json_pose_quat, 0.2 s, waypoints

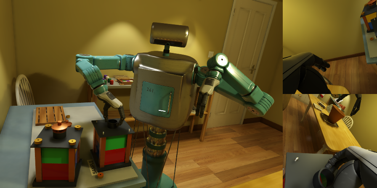R 511 -62 991, -2 1 -100, -5 100 1, 45, tips 15 15 124, 24 75 125, 7 75 126. L 379 285 1100, 0 0 -100, -100 0 0, 96, tips 15 12 123, 21 -106 124, 4 -106 125. Base. Camera 1226 361 1384, -88 -37 -29, -42 90 11
{"right": {"position": [0.511, -0.062, 0.991], "rotation": [0.010, 0.027, -1.000, -0.003], "gripper": 0.045, "thumb": [0.015, 0.015, 0.124], "index": [0.024, 0.075, 0.125], "middle": [0.007, 0.075, 0.126]}, "left": {"position": [0.379, 0.285, 1.100], "rotation": [0.001, 0.707, -0.707, -0.001], "gripper": 0.096, "thumb": [0.015, 0.012, 0.123], "index": [0.021, -0.106, 0.124], "middle": [0.004, -0.106, 0.125]}, "base": [0.000, 0.000, 0.000]}

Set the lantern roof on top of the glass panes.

{"right": {"position": [0.510, -0.084, 1.011], "rotation": [0.005, 0.027, -1.000, -0.002], "gripper": 0.052, "thumb": [0.015, 0.011, 0.124], "index": [0.024, 0.080, 0.125], "middle": [0.007, 0.080, 0.126]}}
